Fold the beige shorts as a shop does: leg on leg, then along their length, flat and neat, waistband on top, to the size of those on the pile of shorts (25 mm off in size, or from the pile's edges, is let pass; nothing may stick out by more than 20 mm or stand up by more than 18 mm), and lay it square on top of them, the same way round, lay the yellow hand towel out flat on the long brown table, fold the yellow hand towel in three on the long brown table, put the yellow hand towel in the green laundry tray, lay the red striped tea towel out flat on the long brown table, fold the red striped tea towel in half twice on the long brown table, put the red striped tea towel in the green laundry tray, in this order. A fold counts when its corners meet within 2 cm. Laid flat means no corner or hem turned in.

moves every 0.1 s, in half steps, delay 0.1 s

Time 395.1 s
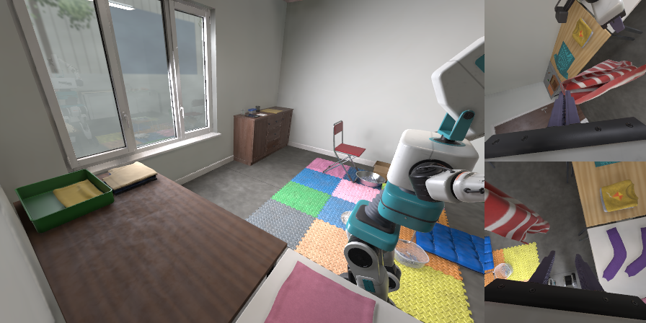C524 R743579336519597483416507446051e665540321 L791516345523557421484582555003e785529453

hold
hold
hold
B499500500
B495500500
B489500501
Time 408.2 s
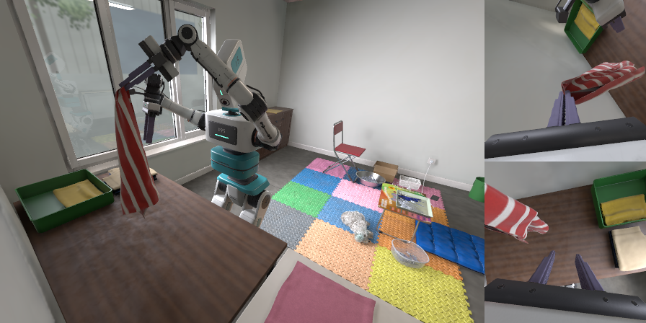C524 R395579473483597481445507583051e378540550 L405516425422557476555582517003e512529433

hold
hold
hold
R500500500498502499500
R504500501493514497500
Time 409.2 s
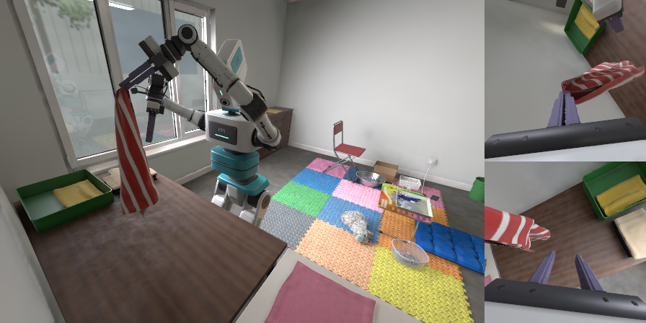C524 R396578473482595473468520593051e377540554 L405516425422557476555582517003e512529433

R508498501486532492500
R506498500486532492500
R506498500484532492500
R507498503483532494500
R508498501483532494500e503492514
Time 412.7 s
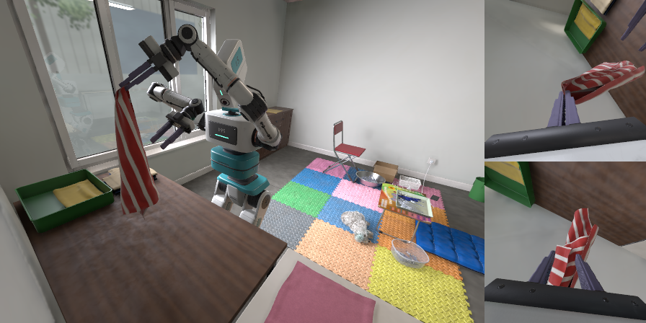C524 R412576456447549431584524452051e385532543 L405517425422557476555582517003e512529433

R508502484476516484500
R508502484478518485500
R506502485479516488500
R504500491486510492500
R501500496
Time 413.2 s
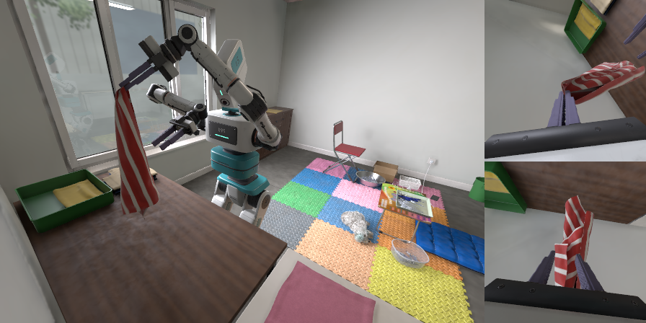C524 R414576451442542430577501437051e388533535 L405516425422557476555582517003e512529433

hold
hold
hold
R490506492500500500496
R482512486500500500492
R477516482
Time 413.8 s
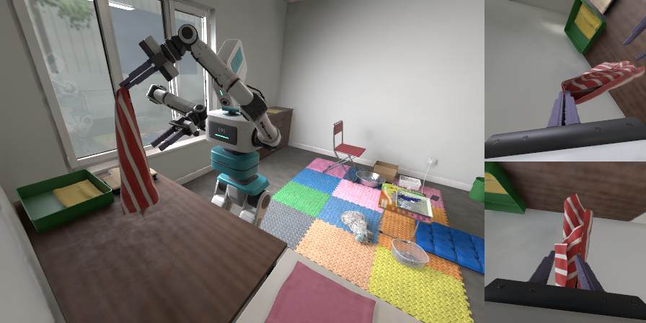C524 R413577450442542430577500436051e388533534 L405516425422557476555582517003e512529433

R479514481500498500489
R479514481
R479514481500500500500e495506502
R479512481
R484512481
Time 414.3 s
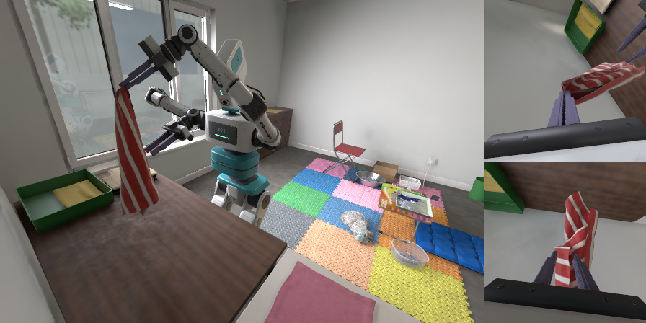C524 R407581445442542430577500436040e386537534 L404516425422557476555582517003e512529433

R484512481
R485512479
R485512479
R484514481
R484512481
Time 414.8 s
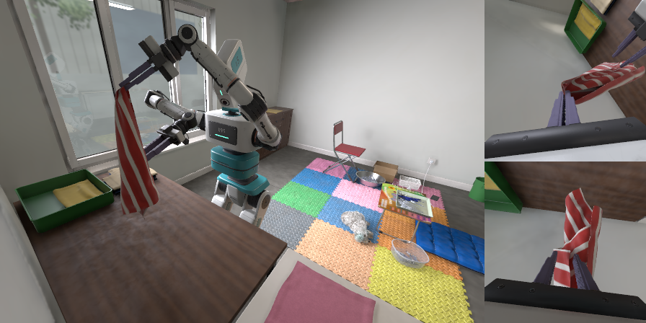C524 R402584439442542430577500436040e384540533 L405516425422557476555582517003e512529433

R486510482
R492508488
hold
hold
hold
hold
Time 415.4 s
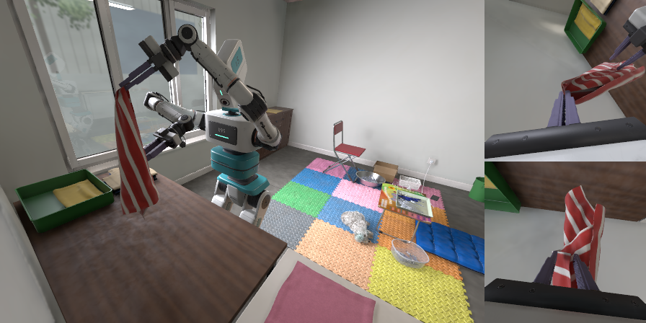C524 R399586436442542430577500436040e384542532 L404516425422557476555582517003e512529433

hold
R502498501
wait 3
R501500498500500500493
R503500497500500500486
R505500498
R503498497500500500483
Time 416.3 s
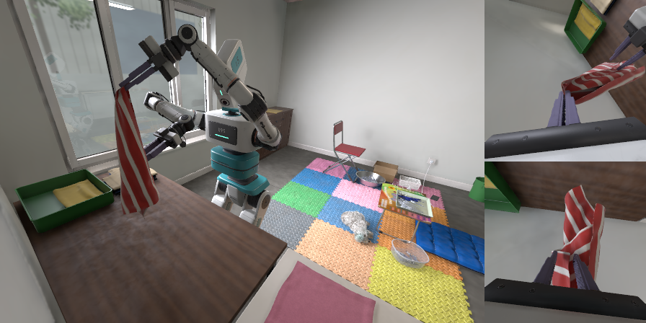C524 R400586436442542430577500436036e384542532 L404516425422557476555582517003e511529433

R503498497
R503500497500500500493
R503500497
R503500497
hold
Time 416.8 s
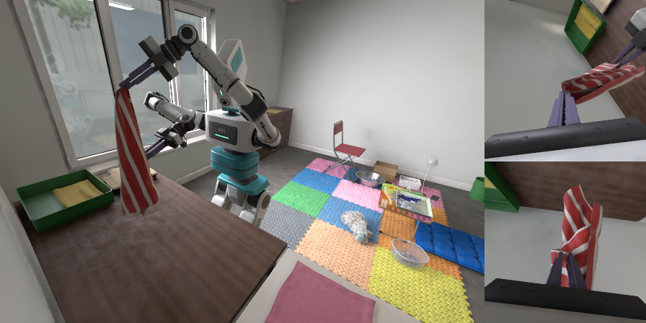C524 R401586435442542430577500436012e385542530 L405516425422557476555582517003e511529433

hold
hold
hold
R500500500500500500497
hold
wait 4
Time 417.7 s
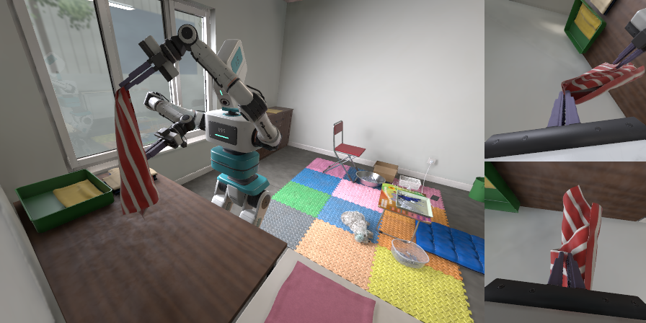C524 R401586435442542430577500436009e385542530 L405516425422557476555582517003e511529433

R502498501500500500497
hold
R501500498500500500506
hold
hold
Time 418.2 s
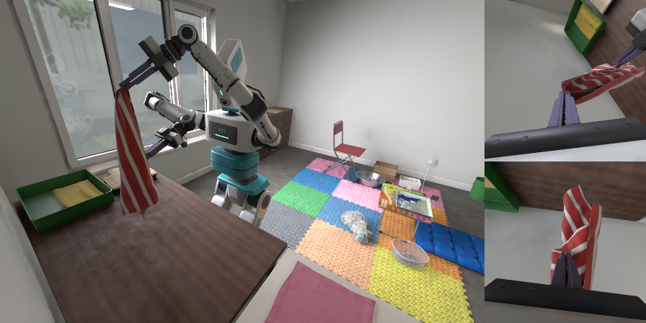C524 R401586435442542430577500436002e385542530 L405516425422557476555582517003e511529433

hold
hold
R499500502500500500497
hold
hold
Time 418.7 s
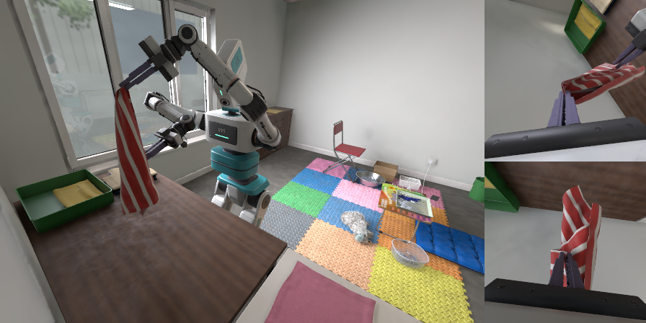C524 R401586435442542430577500436007e385542530 L405516425422557476555582517003e512529433

R500500500500500500509
hold
hold
hold
hold
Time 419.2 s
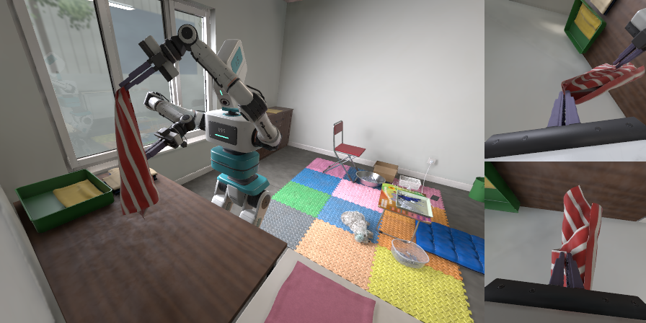C524 R401586435442542430577500436006e385542530 L405516425422557476555582517003e512529433

hold
R501500498500500500497
hold
hold
R502500501500500500505
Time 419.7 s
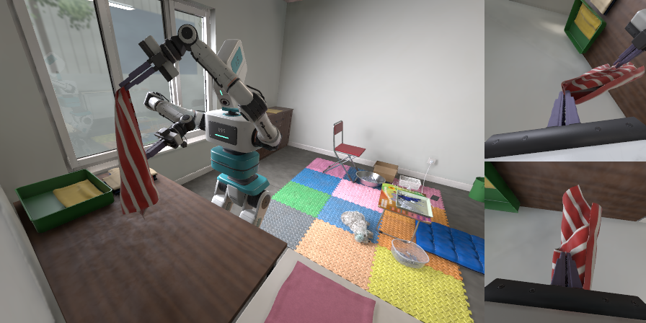C524 R401586435442542430577500436002e385542530 L405516425422557476555582517003e511529433

R502500501500500500497
hold
hold
R500498500500500500507
hold
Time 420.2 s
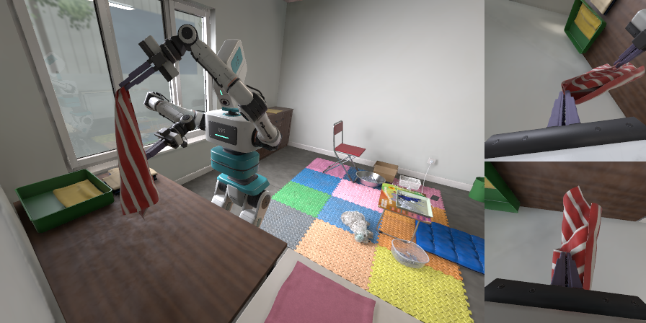C524 R402586435442542430577500436002e385542530 L405516425422557476555582517003e512529433

hold
hold
hold
hold
hold
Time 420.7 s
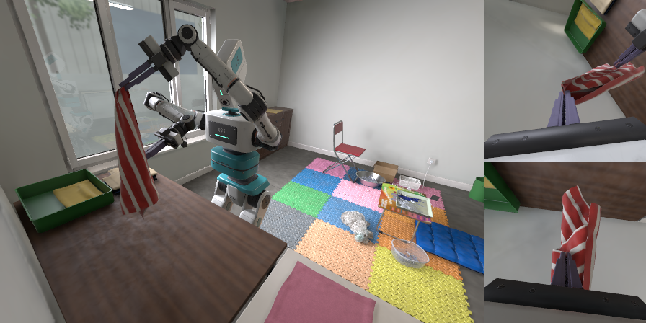C524 R402586435442542430577500436002e385542530 L405516425422557476555582517003e511529433

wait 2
R487494499506496507500 L507504488
R477488500514490514500e496484522 L514508475
R473486498518488515500e497482525 L519510469
R475486497516490515500e498486523 L518510470
R475486499516490515500 L516510470
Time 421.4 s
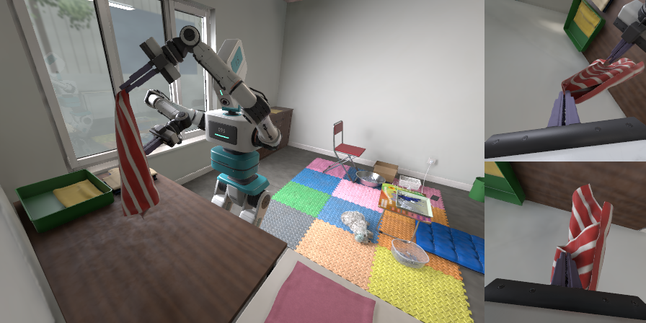C524 R397583434443544431580514442002e384539533 L408518420422557475554582517003e514531431

R473486498516488515500 L515510472
R473486498516488515500 L517508472
R475486497515490517500 L517510472
R474482494515490517500 L514512469
R473482492518490515500 L510514468
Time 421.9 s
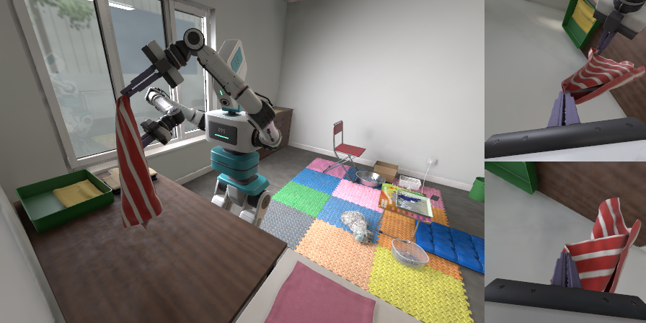C524 R390579434443546432582534454002e383537539 L412521412422557476554582517003e518534427

R471482491518490515500 L509514467
R473480492516490515500 L509514467
R474480490516488515500 L509514467
R474480490515488517500 L509512467
R473480492515490517500 L509512467
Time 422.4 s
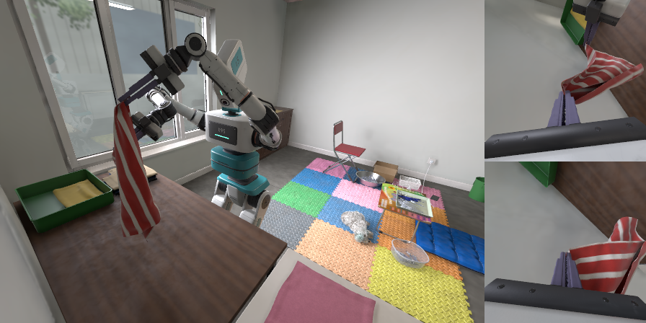C524 R382574431443548433580552470002e384535541 L414525403422557476555582517003e521538424

R473480492516490515500e507486505 L509514467
R475480486516488515500 L506518468
R478478485515488517500 L503522469
R478476485515490517500 L500524468
R476476484516490515500 L500522468
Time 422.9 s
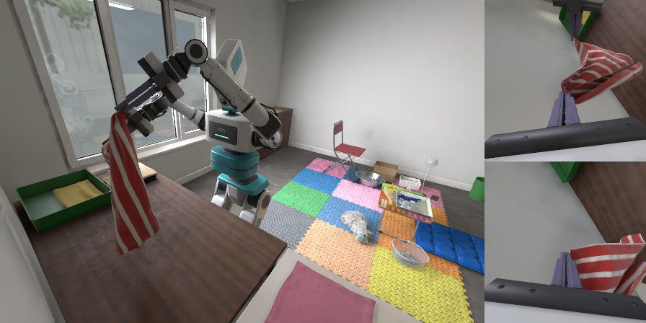C524 R375568428443550435573567487002e385532542 L416530394422557476555582517003e523542421

R476478484516490515500 L501522468
R479476483515490517500 L503524469
R479476483515490517500 L501524468
R478478485516488515500 L501522470
R479476483516488515500 L497526473
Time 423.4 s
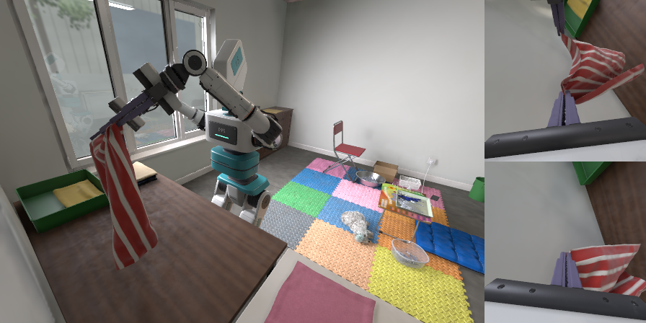C524 R369562423442551437563578505002e388530538 L416536385422557476555582517003e524546419

R482476480515490517500 L495528474
R485476477515490517500 L496530473
R485476477515490517500 L496528473
R485476479516488515500 L495528474
R485476479518488515500 L492530476
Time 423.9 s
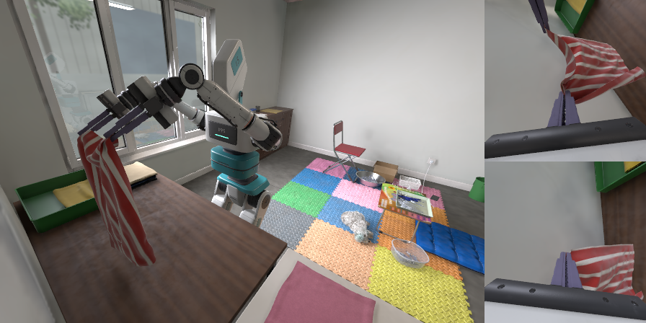C524 R364555417441552439550584523002e392530533 L415544377422557476555582517003e523550417

R485476479515490517500 L492530476
R486478480513490516500 L494528476
R492486488509494510500 L497516486
hold
R500498500
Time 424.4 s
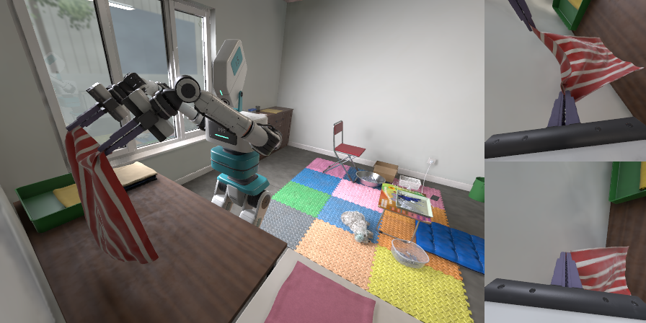C524 R361550413439553441538585537002e396530527 L413551372422557476555582517003e522554416

hold
hold
hold
hold
hold
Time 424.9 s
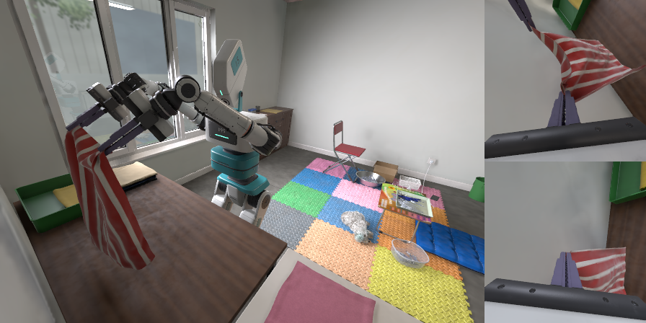C524 R361550413439553440538585537002e396530526 L413550372422557476555582517003e522554416

hold
hold
hold
hold
hold
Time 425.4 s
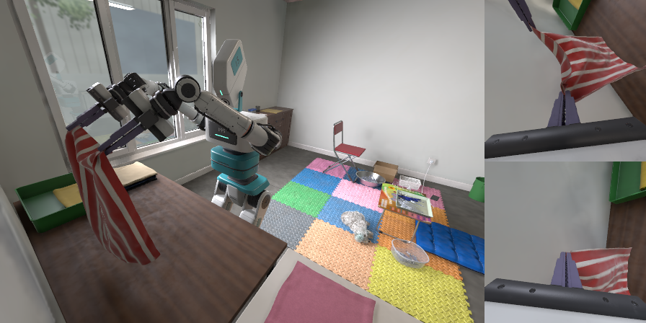C524 R361550413439553440538585537002e396530526 L413550372422557476555582517003e522554416

hold
hold
hold
hold
hold
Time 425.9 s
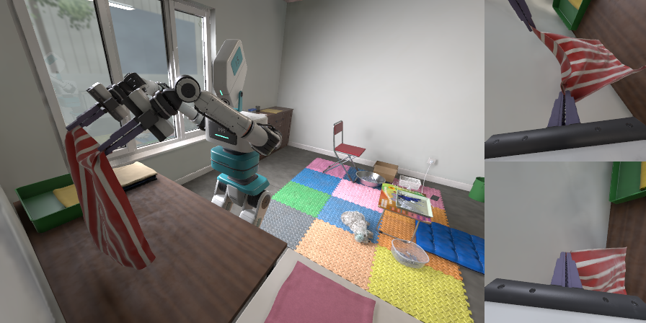C524 R361550413439553440538585537002e396530526 L413550372422557476555582517003e522554416

hold
hold
hold
hold
hold
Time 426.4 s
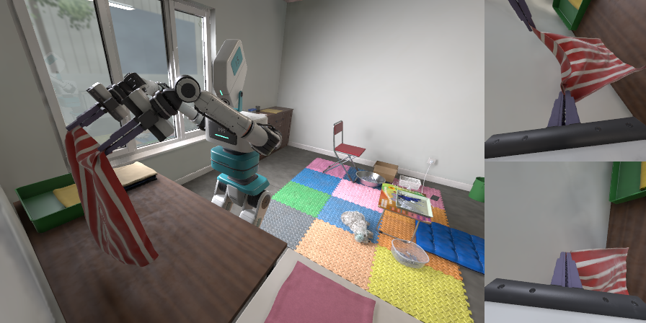C524 R361550413439553440538585537002e396530526 L413550372422557476555582517003e522554416

hold
hold
hold
hold
hold
hold
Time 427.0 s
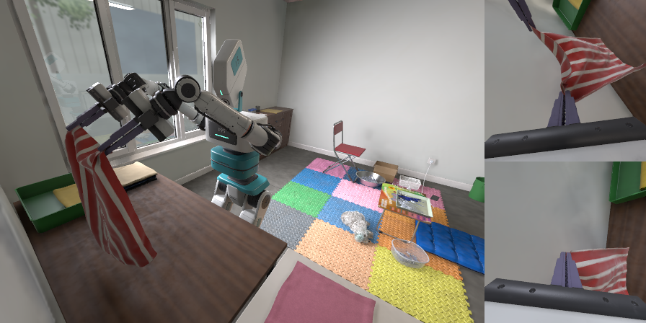C524 R361550413439553440538585537002e396530526 L413550372422557476555582517003e522554416

hold
hold
hold
hold
hold
R502502501 L502502501492506493500
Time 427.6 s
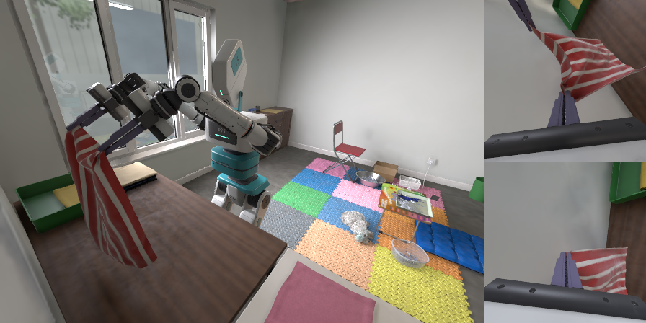C524 R361550413439553440538585537002e396530526 L413550372422557476555582517003e522554416

R503502503503500499500 L503502503484512485500
R502502505 L502502505483512483500
R503502503501500498500 L503502503483512483500
R503504503501500498500 L503504503482514485500
R503504503 L503504503482514485500
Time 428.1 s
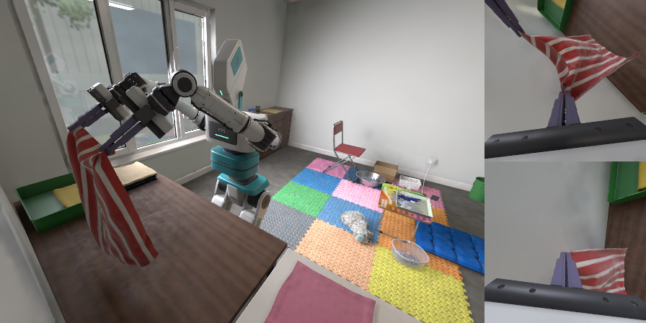C524 R361551414440554441538584538002e396529527 L414551373427563475565576502003e519550418

R503504503503500499500 L504504501483512483500
R502504505 L503504503483512483500
R503504503501500498500 L503504503482512485500
R503502503501500498500 L503502503484512485500
R503502503503500497500 L503502503485512483500
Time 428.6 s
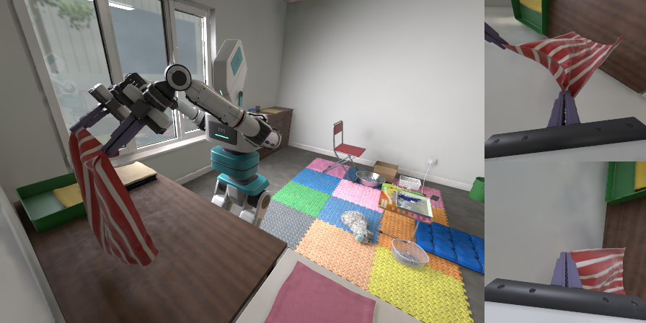C524 R362552414440555442539583539002e396529527 L415552374433570473574564482003e515547421

R503502503 L503504503483514483500
R503504503 L502504505482514485500
R503504503501500498500 L505502504482512485500
R503504503 L503502503483512483500
R502504505503500499500 L501504503483514483500
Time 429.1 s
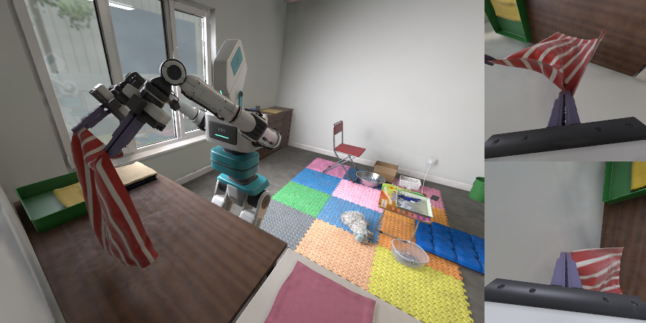C524 R363553415441557443541582540002e396529527 L416553375441575470579548463003e512544424

R500504504 L503504503484514485500
R501502503501500498500 L503502503484512485500
R503502503501500498500 L503502503482512485500
R502504505503500499500 L502504505483514483500
R503504503503500499500 L503504503483514483500
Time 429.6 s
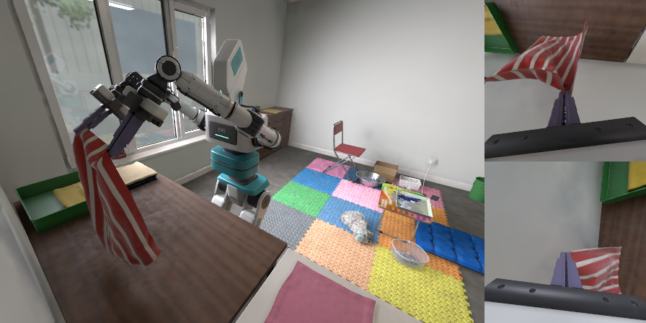C524 R364554416442559443542581541002e395529528 L416554376448578464580529447003e509542426

R504502501 L504504501482512485500
R503502503501500498500 L503502503482512485500
R503504503 L503502503484512485500
R503504503503500499500 L502504505485514483500
R501504503503500499500 L503504503484512485500
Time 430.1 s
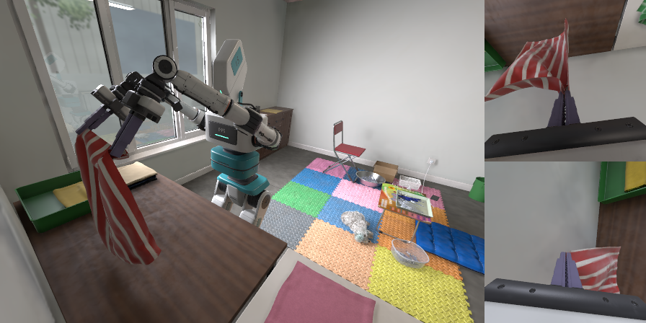C524 R364555417443560444543580542002e395529528 L417555377455579458575507434003e508540428

R501502503 L502502501490508492500
L503500499497502497500
hold
hold
hold
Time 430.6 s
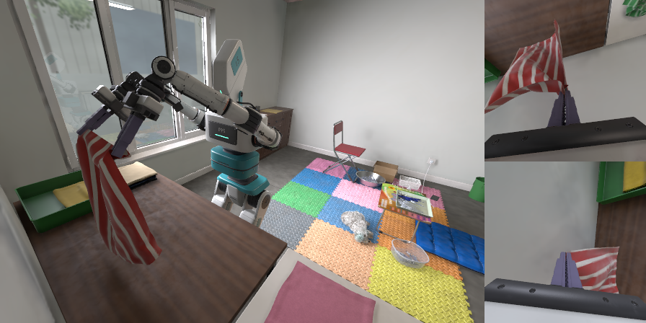C524 R365555418443561445544579543002e395529528 L418555377459579454571497430003e507540428

hold
hold
hold
hold
hold
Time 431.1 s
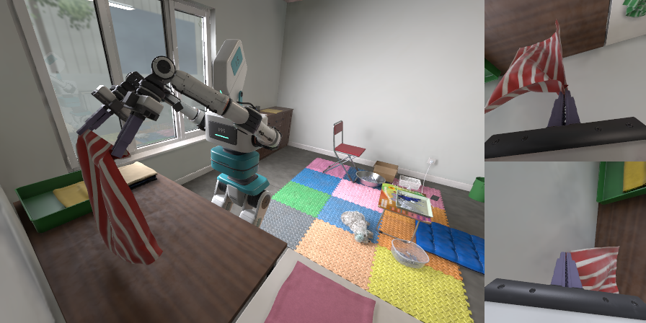C524 R365555418443561445544579543002e395529528 L418555377459579455571497430003e507540428

hold
hold
R499502491 L499502491497500503500
R498504482497500501500 L498504482494500504500
R499506476497500503500 L500506477494500504500
R499506476497498503500 L499504476493502506500
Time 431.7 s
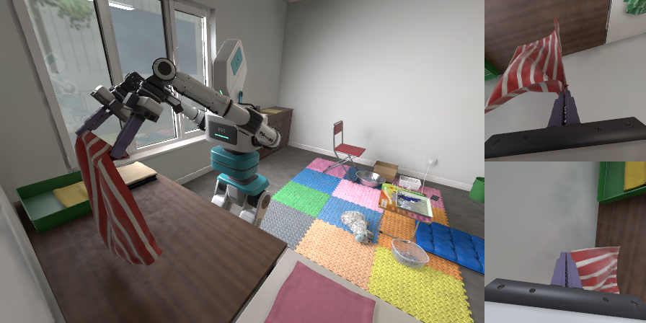C524 R364555416443561444543580542002e396530527 L418556375457577453571496430003e509541427

R495504479497498503500 L499504476493500506500
R495504479497500503500 L500506478496500505500
R498504478497500503500 L498506478496500505500
R500506478497500503500 L500504477493500506500
R497504480497500503500 L500504477493500506500
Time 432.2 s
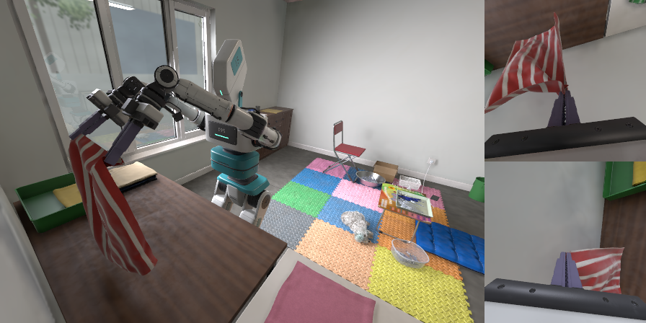C524 R364557410442558442541582540002e397532522 L417557369453573450571497430003e511544424

R497504480497500503500 L498504478493500506500
R498504478497500503500 L498504478494500504500
R498506478497500503500 L498504478494500504500
R498504478498500506500 L500504478493500506500
R496504481 L499506480493500506500
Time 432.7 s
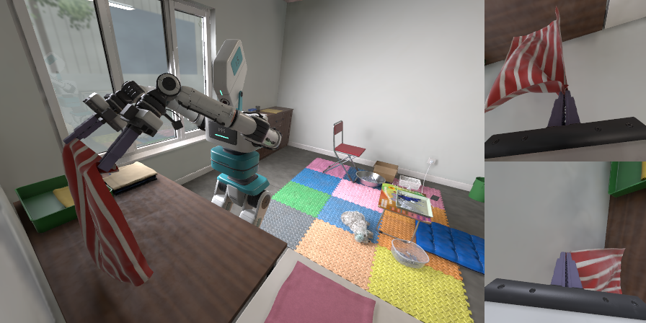C524 R363558404440554441539584538002e400534517 L417558362450567445571496430003e514546422

R499510497 L502510494497500501500
R501518513 L501516513
R500518523501500498500e484490524 L500518522503500497500
R501518524501500496500e487490523 L500520522504500495500
R501516524501500496500 L499518525506500496500
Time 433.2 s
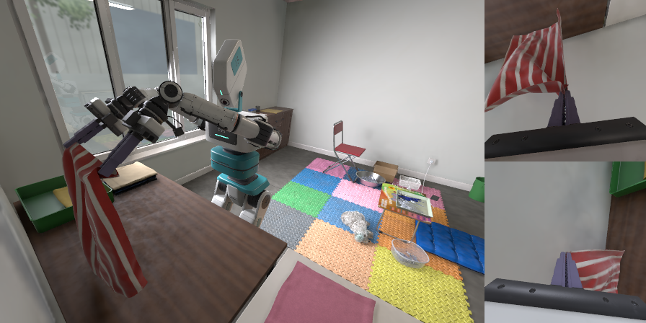C524 R363562404439553441538585537002e399535518 L417562362449566444571496430003e517549420

R500518528503500497500 L499516530507500494500
R499516532503500497500 L500514532507500492500
R498514533503500497500 L499514532507500494500
R499514532 L499516532507500494500
R499516530503500497500 L500518532507502492500
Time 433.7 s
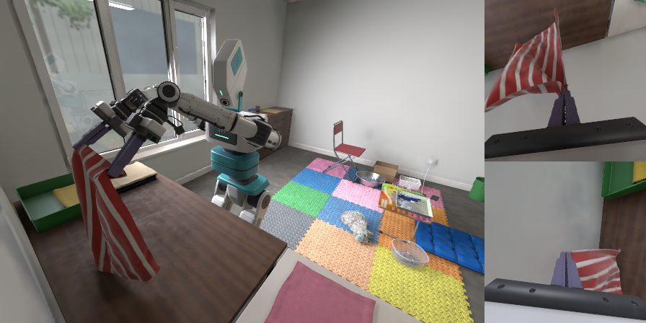C524 R363566412441556442540583539002e394533526 L417566370453571448571496430003e516548420

R499518532503500497500 L499516532507502494500
R499518532503500497500 L499514530507500494500
R501518530503500497500 L501518530507500494500
R504518529503500497500 L504520529507500492500
R504520527503500497500 L504520527507500492500
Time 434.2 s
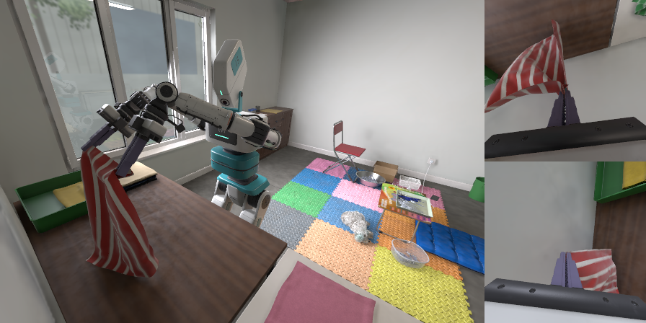C524 R362571420442559443542581541002e389533533 L417571379457577453571496429003e514548421

R504520527503500497500 L504520527507500494500
R504520529503500497500 L504520529508500495500
R504520529503500497500 L504520529508500495500
R504520529503500497500 L502520529507500494500
R502520529503500497500 L504522529507500492500
